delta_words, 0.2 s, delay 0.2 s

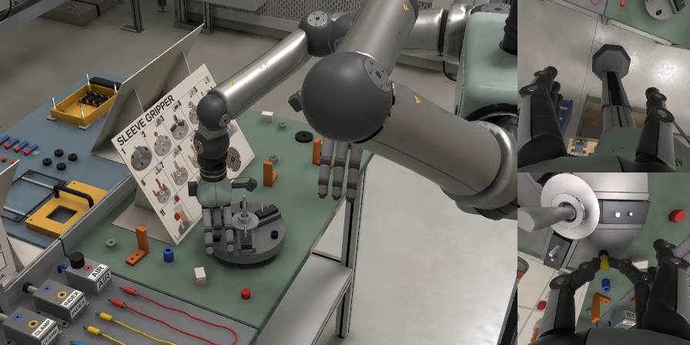R -105 1039 1215, 0 100 -5, 16 -5 -99, 6, tips 0 -12 143, 23 78 145, 0 12 145, -23 78 145. L 140 680 959, 0 100 0, 24 0 97, 126, tips 0 76 145, 23 -74 147, 0 -74 147, -23 -74 147. Base. Camera 1119, 0 59 81, 100 1 0

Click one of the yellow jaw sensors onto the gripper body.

R up 5 near 1 tipaway 0 close 6t500528483i500500500m500458470r500500500 L left 2 B500500500
